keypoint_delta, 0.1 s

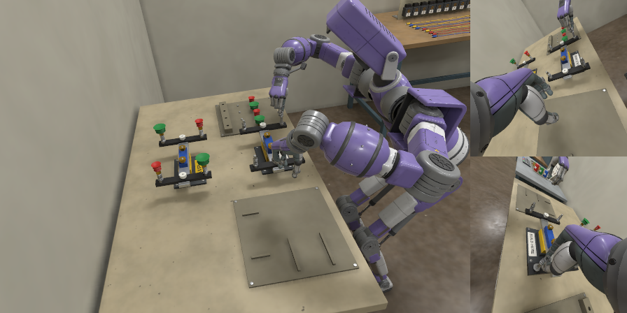R 126 689 1201, -1 100 -6, -37 -6 -93, 4, tips 15 34 124, 15 62 126, 7 45 63, -10 43 56. L 99 629 755, 0 100 0, 50 0 -87, 42, tips 15 -18 124, 24 -75 126, 6 -75 125, -10 -40 66. Base. Camera 825, -6 60 80, 100 9 0

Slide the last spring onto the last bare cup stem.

R500506500498500496502500504t501509497i501491498m500500500r500500500 L500500500498500504502500496t500500500i500500500m500500500r500500500 B500500500
